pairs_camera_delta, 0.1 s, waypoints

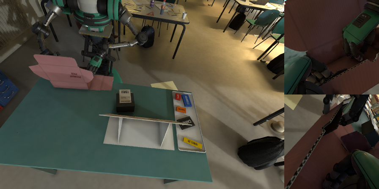R -543 -104 967, -11 80 58, 99 8 9, 0, tips 12 38 123, 22 45 122, 4 49 125, -12 51 122, -28 53 109. L -418 -186 1012, -53 67 52, 9 -56 82, 18, tips 14 -33 122, 20 -63 123, 4 -69 123, -12 -70 121, -27 -72 110. Base. Camera 1557, 13 -61 -78

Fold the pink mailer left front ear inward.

R: position x=-4 y=+4 z=+11 rotation rx=+0.7 ry=-0.3 rz=+0.2 thumb thumb_x=+2 thumb_y=+5 thumb_z=-1 index index_x=+2 index_y=+7 index_z=+3 middle middle_x=+0 middle_y=-1 middle_z=-1 ring ring_x=+0 ring_y=+0 ring_z=+0 little little_x=+0 little_y=+1 little_z=+0 | L: position x=-1 y=+0 z=-3 rotation rx=-0.7 ry=+1.9 rz=+2.9 grip=-18 thumb thumb_x=+3 thumb_y=-22 thumb_z=-8 index index_x=+0 index_y=+10 index_z=-2 middle middle_x=+0 middle_y=+7 middle_z=-1 ring ring_x=+0 ring_y=+7 ring_z=+0 little little_x=+0 little_y=+6 little_z=+0 | base forward=+0 left=+0 turn_left=-0.1
